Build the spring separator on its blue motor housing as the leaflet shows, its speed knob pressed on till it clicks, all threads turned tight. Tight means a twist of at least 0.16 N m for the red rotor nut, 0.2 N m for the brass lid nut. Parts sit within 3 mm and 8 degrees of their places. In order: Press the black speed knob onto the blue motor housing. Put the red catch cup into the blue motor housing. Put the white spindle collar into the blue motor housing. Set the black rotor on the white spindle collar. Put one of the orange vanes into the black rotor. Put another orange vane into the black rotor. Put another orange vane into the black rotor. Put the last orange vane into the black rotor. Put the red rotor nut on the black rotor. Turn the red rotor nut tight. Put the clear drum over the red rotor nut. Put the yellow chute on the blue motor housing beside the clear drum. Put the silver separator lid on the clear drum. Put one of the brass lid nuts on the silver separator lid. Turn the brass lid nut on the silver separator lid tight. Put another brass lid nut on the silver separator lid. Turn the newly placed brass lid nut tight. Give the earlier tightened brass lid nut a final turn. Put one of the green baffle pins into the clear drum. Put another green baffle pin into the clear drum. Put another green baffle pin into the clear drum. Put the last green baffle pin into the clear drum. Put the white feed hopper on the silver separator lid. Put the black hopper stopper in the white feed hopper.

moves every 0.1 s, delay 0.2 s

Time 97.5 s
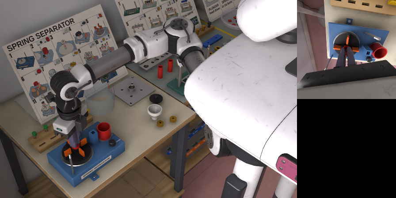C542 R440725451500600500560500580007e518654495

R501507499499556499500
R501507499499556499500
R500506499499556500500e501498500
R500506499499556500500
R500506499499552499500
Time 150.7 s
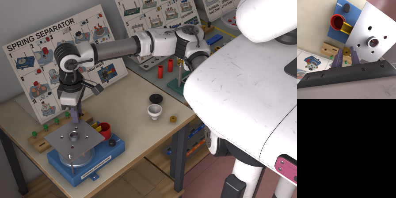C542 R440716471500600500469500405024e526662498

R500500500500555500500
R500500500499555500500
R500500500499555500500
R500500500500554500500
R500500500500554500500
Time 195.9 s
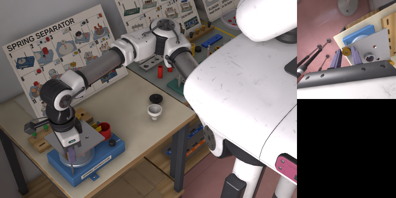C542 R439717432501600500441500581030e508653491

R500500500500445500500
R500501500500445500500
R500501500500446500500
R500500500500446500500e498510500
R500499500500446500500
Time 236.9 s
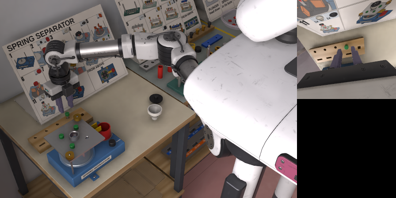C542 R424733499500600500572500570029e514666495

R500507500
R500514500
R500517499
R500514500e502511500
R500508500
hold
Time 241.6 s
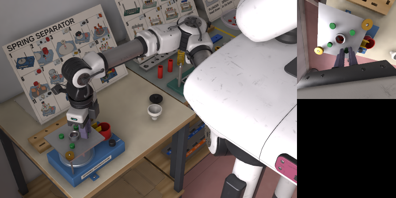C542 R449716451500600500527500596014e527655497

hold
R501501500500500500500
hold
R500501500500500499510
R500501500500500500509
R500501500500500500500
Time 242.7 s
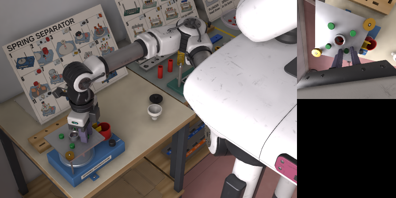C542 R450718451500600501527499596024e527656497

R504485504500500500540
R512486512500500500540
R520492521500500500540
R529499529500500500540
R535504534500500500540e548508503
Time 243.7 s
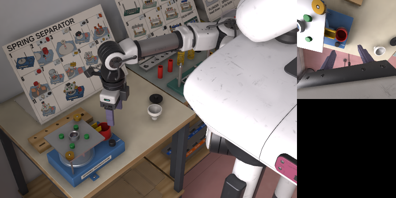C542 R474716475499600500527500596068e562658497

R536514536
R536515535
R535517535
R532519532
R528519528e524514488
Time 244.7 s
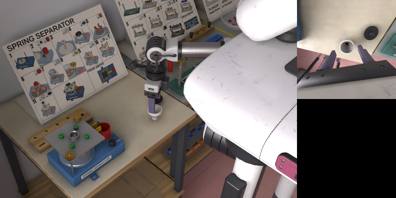C542 R502732502499600500527500596068e591667486

hold
R500501500500501500500
R500508500
R500515499
R500516499500500499500
R500514500
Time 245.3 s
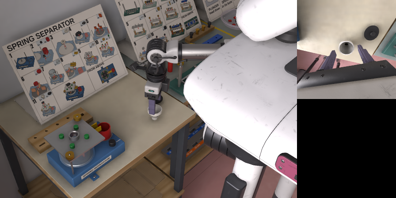C542 R502734502500600500528500596068e591668486

R500509500
hold
R500500500
R500499500500500500460
R500500500500500500460
R500500500500500500460
R500500500500500500460
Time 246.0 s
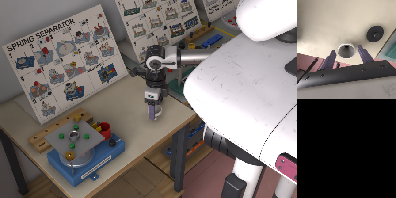C542 R502739502500600500528500596068e591670486

R500500500500500500460
R500500500500500500490
R500498500500500500490
R497491498500500500490
R492482494
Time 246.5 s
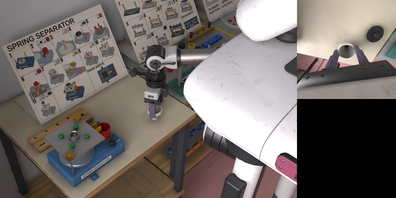C542 R502739502500600500528500596050e591670486

R482474485
R473470477
R466470472
R463472469
R462474468
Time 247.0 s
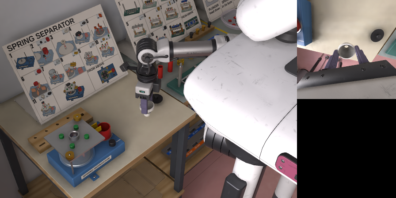C542 R491726493500600501528499596050e581663491

R461475467e457491513
R460477467e454491511
R460478467
R460479466
R460480466
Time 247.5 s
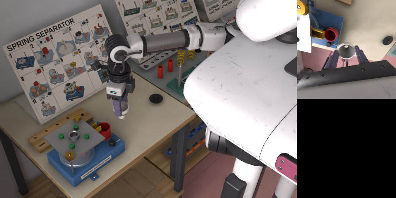C542 R470712476501600501528499596050e557656498

R459483466
R459484466499500501500
R461487467
R464491469
R473498477
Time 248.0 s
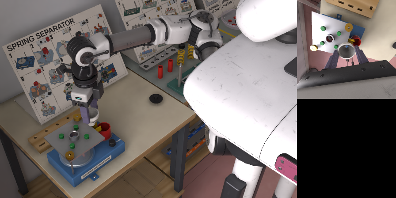C542 R448703458500600500528500596050e530649497

R483503486
R493504494
R498502499
hold
hold
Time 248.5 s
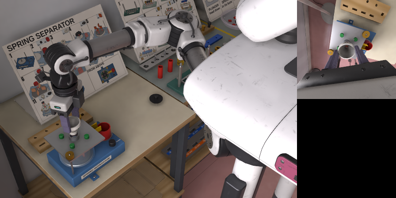C542 R440704451500600500528500596050e519649494

R500503501
R500506501
R500508500
R500509500
R500510500
R500511500
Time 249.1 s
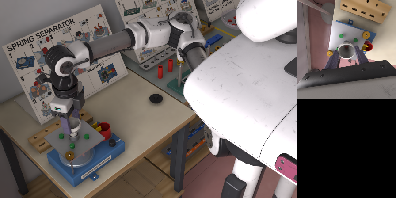C542 R440706451500600500528500596050e520650495

R500507500
hold
hold
R500501500500500500510
hold
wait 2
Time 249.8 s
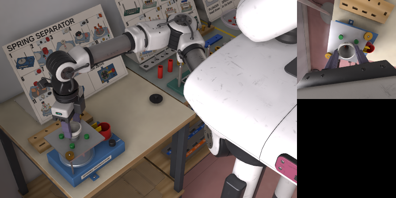C542 R440709451500600500528500596050e519651495

hold
hold
R501494500
R501485501
R506482507500500500472e508495501
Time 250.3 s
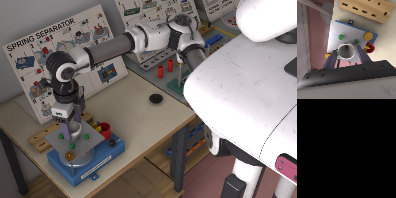C542 R440710451500600500528500596060e519651495

R514485518e520498505
R523493528
R531501537
R534508541
R535512542
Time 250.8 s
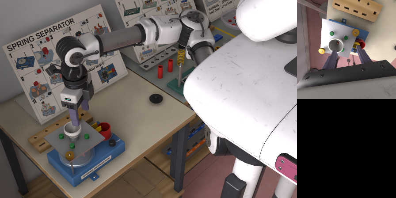C542 R447703460500600500528500596055e528650496

R535515542
R534517542
R534518541
R534519541
R534519541e537515494
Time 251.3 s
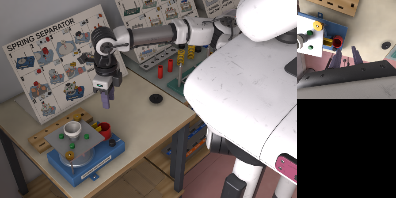C542 R468711485500600500528500596032e558656498

R534520541
R533521540
R533522539
R533522539
R533523539
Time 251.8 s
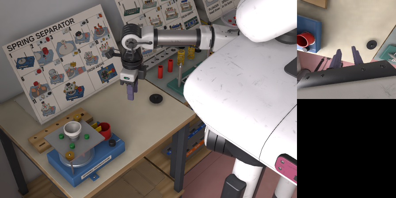C542 R486722506500600500528500596032e576664493

R531524538
R529524535
R524522528
R515518519
R508511510
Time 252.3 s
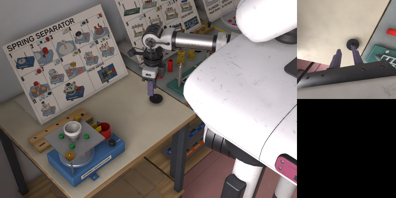C542 R502735524500600500528501596032e586669489

R503504504
hold
hold
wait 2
R499508499
R498515498
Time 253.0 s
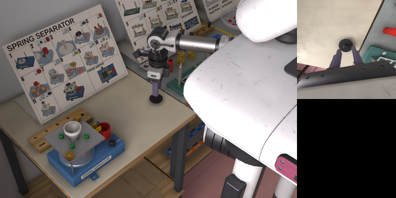C542 R505738527500600500528500596032e586671489

R498518499
R499515499
R500508500
hold
R500500500
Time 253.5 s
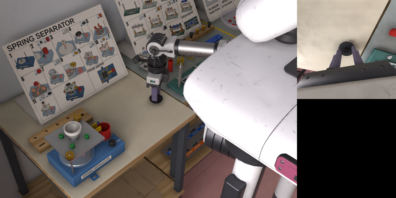C542 R504745527500600500528500596032e585674489

R500500500501500500495
hold
hold
hold
R500500500499500500495
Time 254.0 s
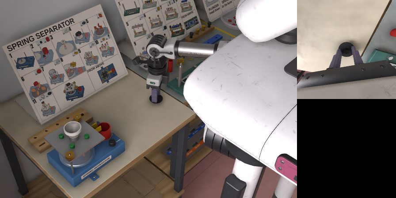C542 R504745527500600501528499596031e586674489

hold
R500500499500500500495
hold
R500500500500500500495
hold
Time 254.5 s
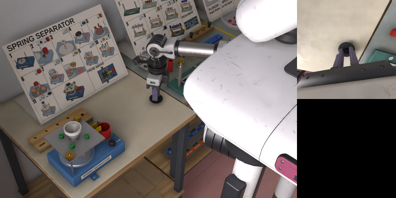C542 R504745526500600500528500596017e586674489

R500500500500500500495
hold
R500499500
R497492497e500500500
R493484491
R484477481
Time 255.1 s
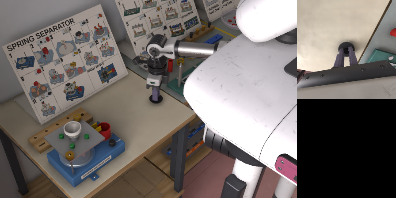C542 R504744526500600500528500596015e586674489

R477473473
R472472467
R470473464
R469474463
R469475463
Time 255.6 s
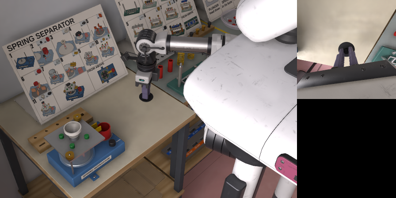C542 R491730512500600501528499596015e580667492

R469475463
R469476462e470489508
R468477462e467491508
R468478462
R468478461
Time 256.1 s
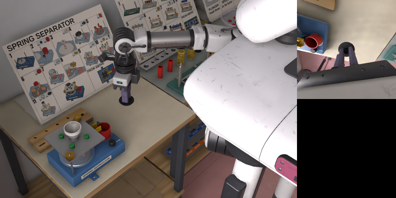C542 R474717492500600501528499596015e565661497

R468479461
R468480461
R467481461
R467482460
R467484460
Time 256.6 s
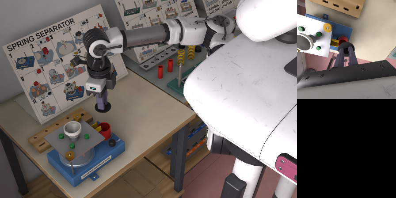C542 R457706471500600501528499596015e543653498

R469488462
R472493465e460496491
R479500475
R487506486
R495505494
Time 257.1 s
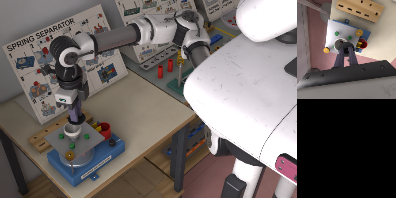C542 R441701453500600501528499596015e521649495

R499502498
hold
hold
R500503501
R500507501
R500509501
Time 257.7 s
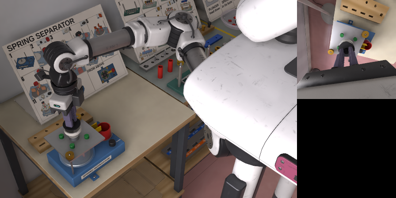C542 R440702451500600501528499596015e519649494

R500509500
hold
hold
hold
R500501501499500499510
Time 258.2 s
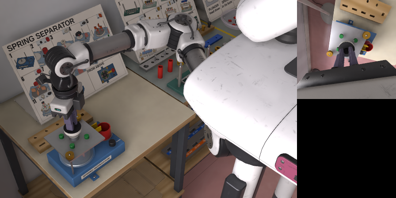C542 R440706451500600501528499596015e519651495

R500501501499500500509
R500501500500500500500
hold
hold
hold
R500494500
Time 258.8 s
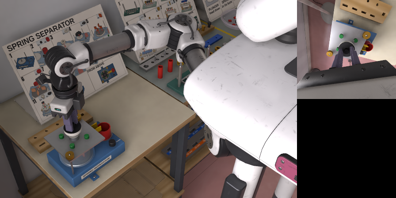C542 R440706451500600500528500596024e519651495

R500485500
R502473499500500500540
R506462498500500500540
R512457496500500500540
R518459493500500500540
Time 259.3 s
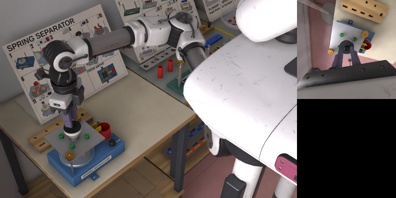C542 R440698451500600500528500596024e520646494

R519468492500500500540
R516478494500500499540
R510488496500500499539
hold
hold
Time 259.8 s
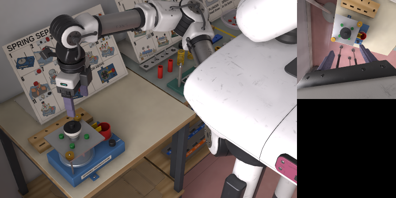C542 R448681448500600500528500596085e525638493

hold
hold
hold
hold
hold
